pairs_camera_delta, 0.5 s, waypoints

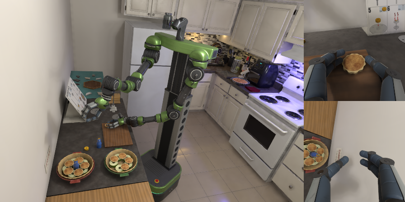R -363 92 1076, -65 66 -37, -26 -66 -71, 26, tips 0 -22 145, 12 21 147, -12 21 146. L -379 203 1696, -97 23 -11, -18 -34 92, 50, tips 0 35 145, 12 -30 147, -12 -35 147. Camera 1916, 13 -87 -47

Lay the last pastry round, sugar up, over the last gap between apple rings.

R: position x=+0 y=+1 z=-1 rotation rx=-0.2 ry=+0.1 rz=+0.1 grip=+1 thumb thumb_x=+0 thumb_y=-1 thumb_z=+0 index index_x=+0 index_y=+0 index_z=+0 middle middle_x=+0 middle_y=-1 middle_z=+1 | L: position x=+2 y=-3 z=-3 rotation rx=-0.2 ry=+0.4 rz=-0.6 grip=-4 thumb thumb_x=+0 thumb_y=-3 thumb_z=-1 index index_x=+0 index_y=-1 index_z=+0 middle middle_x=+0 middle_y=+3 middle_z=-1
